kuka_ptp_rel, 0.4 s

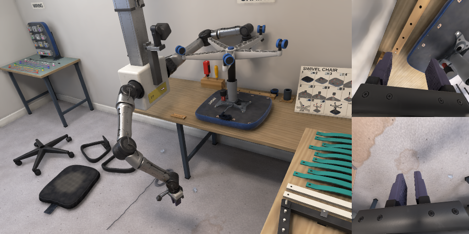R joints 56 56 -105 78 76 -45 -39, 436 -435 395, -1 0 -100, -94 33 1, 18. L joints 131 62 -121 74 106 -98 27, 528 532 960, 4 -1 -100, 32 -95 3, 65. Torso joints 87. Base. Camera 1152 -1260 1640, -51 68 -52, 84 53 -14

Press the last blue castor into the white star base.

R: PTP_REL {A1 -0.03, A2 -0.05, A3 0.01, A4 -0.11, A5 0.04, A6 0.03, A7 -0.07}
L: PTP_REL {A1 -9.09, A2 -0.12, A3 -1.66, A4 -3.20, A5 -0.73, A6 15.56, A7 -5.04}
